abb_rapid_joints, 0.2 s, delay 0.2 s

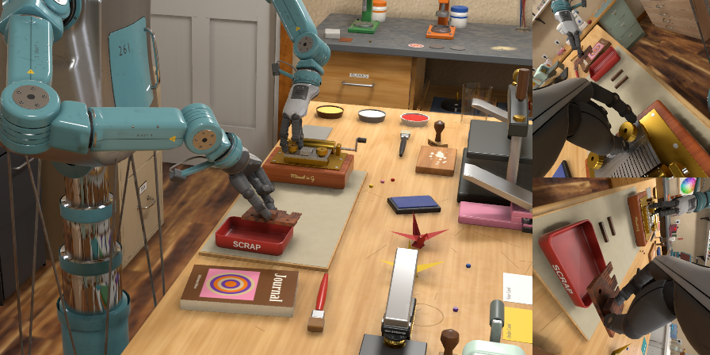R joints 37 61 -50 104 80 -40 -74, 490 -262 107, 57 -6 -82, 2 100 -6, 8, tips 16 30 124, 16 62 126, 7 45 63. L joints 95 38 -124 90 -46 34 111, 446 139 92, 0 0 -100, -1 100 0, 4, tips 2 -34 125, 30 -60 126, 7 -45 69. Torso joints 426. Base. Camera 843 -1717 755, -22 90 -36, 97 25 2
T_ROB_R: MoveAbsJ [37.4,60.7,-50.4,103.8,80.1,-40.2,-74.4], vmax, fine, tool0;
T_ROB_R: g_MoveTo 8.0;
T_ROB_R: Set_thumb [15.9,30.3,124.1];
T_ROB_R: Set_index [15.9,61.7,125.6];
T_ROB_R: Set_middle [6.6,45.0,63.1];
T_ROB_L: MoveAbsJ [94.7,38.0,-124.1,89.9,-45.8,34.1,110.5], vmax, fine, tool0;
T_ROB_L: g_MoveTo 3.5;
T_ROB_L: Set_thumb [1.6,-34.1,124.6];
T_ROB_L: Set_index [29.9,-60.2,126.0];
T_ROB_L: Set_middle [6.9,-44.9,69.3];
Set_torso [426.0];
Set_base [0.0,0.0,0.0];

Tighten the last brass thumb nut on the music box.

T_ROB_R: MoveAbsJ [37.4,60.8,-50.4,104.0,80.0,-40.2,-74.3], vmax, fine, tool0;
T_ROB_R: g_MoveTo 0.0;
T_ROB_R: Set_thumb [17.0,46.2,119.2];
T_ROB_R: Set_index [18.4,46.1,120.4];
T_ROB_R: Set_middle [6.6,45.0,63.0];
T_ROB_L: MoveAbsJ [94.6,38.0,-124.1,89.9,-45.8,34.1,110.4], vmax, fine, tool0;
T_ROB_L: g_MoveTo 16.4;
T_ROB_L: Set_thumb [13.7,-24.8,123.8];
T_ROB_L: Set_index [17.4,-69.0,124.9];
T_ROB_L: Set_middle [6.8,-45.0,68.6];
Set_base [-0.1,0.1,0.0];
